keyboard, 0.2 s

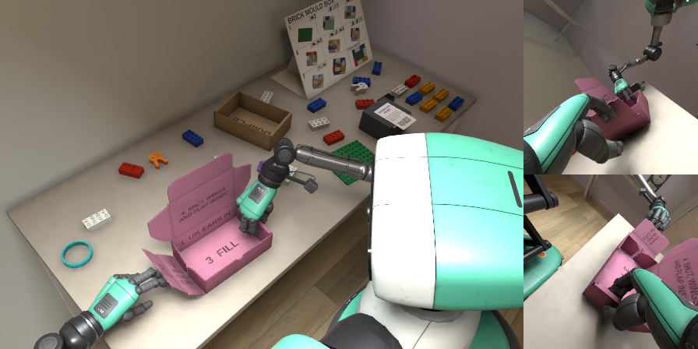R 37 910 670, 4 100 5, -68 6 -73, 3, tips 15 38 123, 22 57 125, 4 55 124, -10 43 56, -22 42 51. L -187 875 464, 46 69 56, -43 73 -53, 42, tips 15 -18 124, 24 -75 126, 6 -75 125, -10 -40 66, -21 -39 60. Base. Camera 945, 4 73 69, 100 -5 0

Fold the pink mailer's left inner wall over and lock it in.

R> x3 L> d14 r6 w12 z8 thumb 0 3 0 index 0 -3 0 middle 0 -4 0
